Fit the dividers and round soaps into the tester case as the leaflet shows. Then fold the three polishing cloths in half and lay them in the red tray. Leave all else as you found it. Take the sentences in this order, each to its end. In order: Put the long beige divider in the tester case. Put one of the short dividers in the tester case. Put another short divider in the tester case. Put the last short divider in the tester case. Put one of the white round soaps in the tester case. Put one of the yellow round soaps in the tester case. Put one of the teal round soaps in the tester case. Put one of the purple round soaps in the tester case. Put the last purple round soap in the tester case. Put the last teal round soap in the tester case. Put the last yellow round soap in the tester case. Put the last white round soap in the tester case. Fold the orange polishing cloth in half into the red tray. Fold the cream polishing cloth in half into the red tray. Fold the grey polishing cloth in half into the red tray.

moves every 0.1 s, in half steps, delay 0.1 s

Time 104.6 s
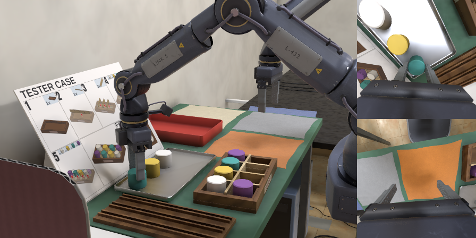C516 R570589577500600500450500413110e632482575 L473610499500600499540499408045e533508471

L502452498
L506438499
L516436498
L541456495
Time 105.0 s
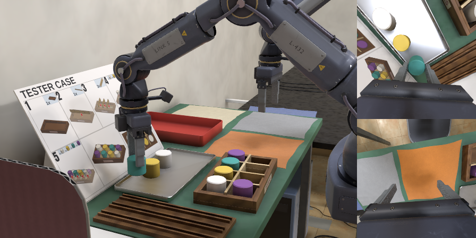C516 R570589577500600500450500413110e632482575 L474600499500600500540500408045e536504469

L565478492
L580490491
L588494490500500498500
L586498488
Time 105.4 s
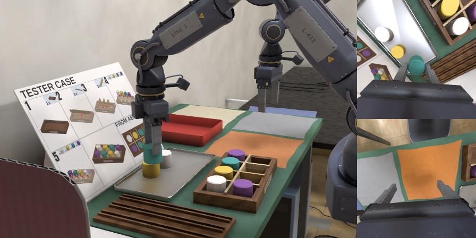C516 R570589577500600500450500413110e631482575 L486594498500600500540500408045e545494465

L586498488
L586498490
L588498490e542472471
L584498490
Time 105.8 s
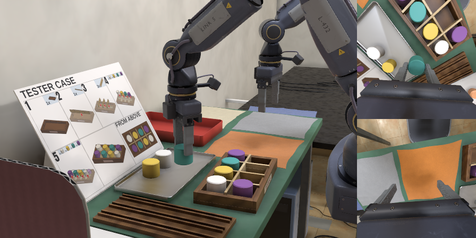C516 R570589577500600500450500413110e631482575 L505594495500600500540500408045e555486460

L582498490
L576498489
L574498491
L570498490
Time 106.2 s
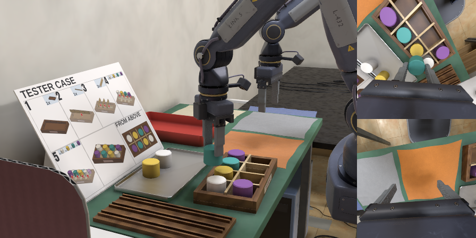C516 R570589577500600500450500413110e631483575 L522594493500600500540500408045e563481454

L563498491
L555502492
L549508494
L535516496
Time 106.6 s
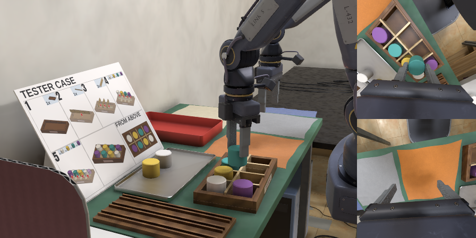C516 R570589577500600500450500413110e631483575 L536594491500600500540499408045e570478449

L523526497
L510532497
L504534498
L502534498
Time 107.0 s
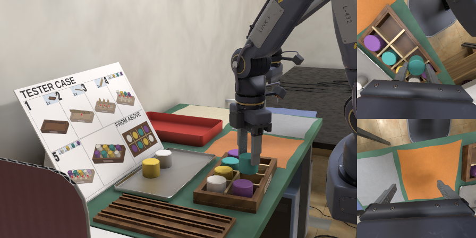C516 R570589578500600500450500413110e631483576 L541599491501600500540499408045e569479452

L502530500
L502524500
L502520498
L502516498
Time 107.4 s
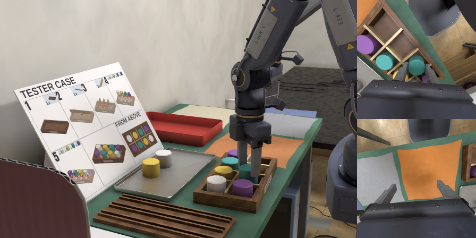C516 R570589578500600500450500413110e631483575 L541606491501600500540499408045e564481458

L500510500
L500506500
hold
hold
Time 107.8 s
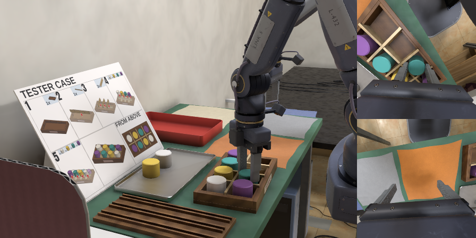C516 R570589578500600500450500413110e631483575 L541609491501600500540499408045e562482460

L502500498500500500516
hold
hold
hold
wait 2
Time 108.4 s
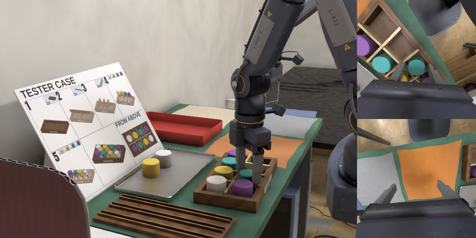C516 R570589577500600500450500413110e631483575 L541609491501600500540499408061e562482460

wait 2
L502488500
L502476500
L500464500
L496454500
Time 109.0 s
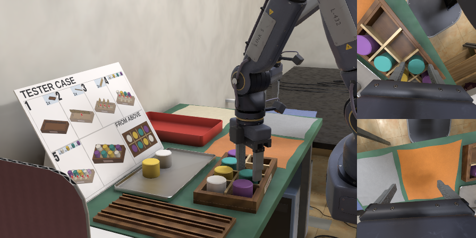C516 R570589578500600500450500413110e631483575 L541607491501600500540499408061e564481458

L483456506
L464466514
L443482523
L426494529
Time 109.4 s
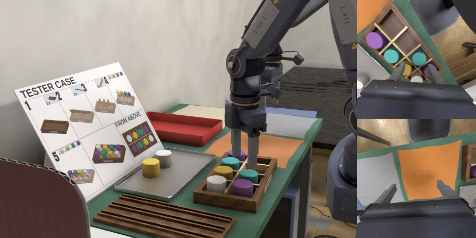C516 R570589577500600500450500413110e631483575 L537598492501600500540499408061e568479453

L422500529
L420500531
L422498531502500502500
L420498531
